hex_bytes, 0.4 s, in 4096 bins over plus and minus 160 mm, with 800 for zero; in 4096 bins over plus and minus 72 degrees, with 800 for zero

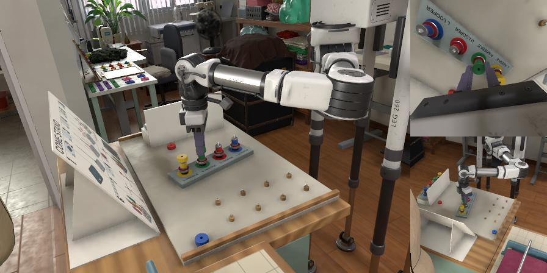R -54 418 797, 0 100 0, -8 0 -100, 28. Base. Camera 501, -4 44 90, 99 10 0

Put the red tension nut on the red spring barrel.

800800800800800800A2C800800800
